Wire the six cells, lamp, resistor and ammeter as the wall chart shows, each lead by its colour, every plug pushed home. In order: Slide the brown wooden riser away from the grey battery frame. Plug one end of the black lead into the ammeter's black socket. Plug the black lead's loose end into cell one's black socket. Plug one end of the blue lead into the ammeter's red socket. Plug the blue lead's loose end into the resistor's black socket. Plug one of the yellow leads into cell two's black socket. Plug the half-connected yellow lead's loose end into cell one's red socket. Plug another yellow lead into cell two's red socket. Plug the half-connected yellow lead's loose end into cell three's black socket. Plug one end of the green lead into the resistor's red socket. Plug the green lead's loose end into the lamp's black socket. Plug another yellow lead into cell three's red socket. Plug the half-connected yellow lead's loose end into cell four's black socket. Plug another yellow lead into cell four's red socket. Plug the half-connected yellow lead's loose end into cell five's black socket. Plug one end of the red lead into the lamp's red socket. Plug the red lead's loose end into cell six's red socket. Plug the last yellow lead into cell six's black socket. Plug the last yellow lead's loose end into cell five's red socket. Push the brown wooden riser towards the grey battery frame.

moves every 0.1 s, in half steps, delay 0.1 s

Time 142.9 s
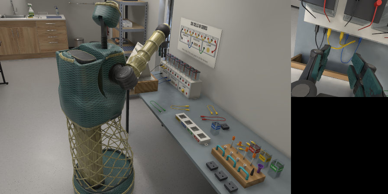C528 R555668808507600501535499406048e541585689

R534498412500522500500e541446432
R539500403500524500500e537444423
R538498402499524501500e532446423
R539498400499524501500e529450424
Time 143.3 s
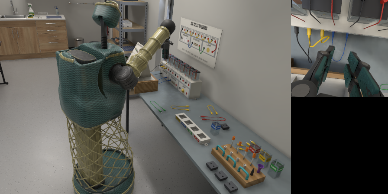C528 R562668790507600501519500402032e549573674

R541498399499524501500e526452424
R542500398499526501500e523456424
R542498398499526501500e520460424
R541498399499524501500e518464424
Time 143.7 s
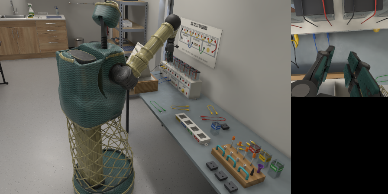C528 R572667767507600500500500400032e555562657

R542498400499524501500e515468427
R542500400497526500500e512470427
R539500400497526500500e509472427
R539498400499524501500e508472426
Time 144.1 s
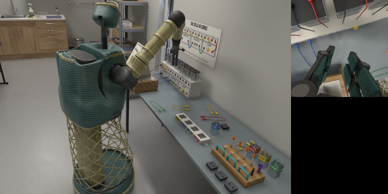C528 R581667744506600499481500402032e558555640

R541498399500524500500e508474426
R542500400500524500500e507478427
R542500400497526500500e502482429
R542500400497526500500e501484431
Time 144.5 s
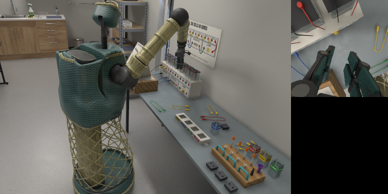C528 R591667722505600498463500407032e560549622

R539500400499524501500e500484429
R539498400500524500500e500486429
R542498400499524499500e498488431
R542500400497526500500e497490432
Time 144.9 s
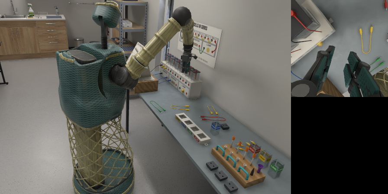C528 R600667699504600498445500416032e561546606

R542500400499526501500e495492434
R542500400500524500500e493494434
R542500400499524499500e493496437
R545504403497526500500e495500444
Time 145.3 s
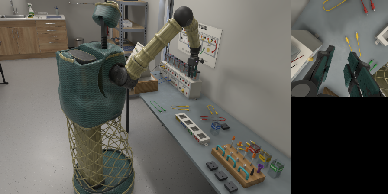C528 R609667677503600497430500428032e560544590

R547510407497528500500e499502450
R554520414499528499500e505508462
R560530422500528500500e513514474
R565542435500530500500e524522492
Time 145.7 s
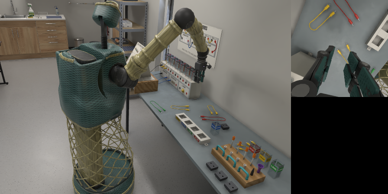C528 R620670656502600496417500445032e560545578

R571554449499532499500e534530507
R572566465497530500500e544538523
R573572480499528499500e551544536
R572578492499526499500e556550543
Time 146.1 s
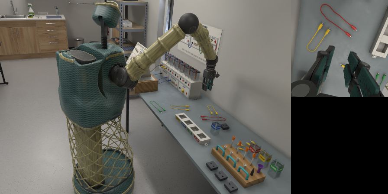C528 R636681644501600496406499465032e568552578

R570582504500526497500e557558547
R570584509500526497500
R568584508501524499500
R561582507501522499500
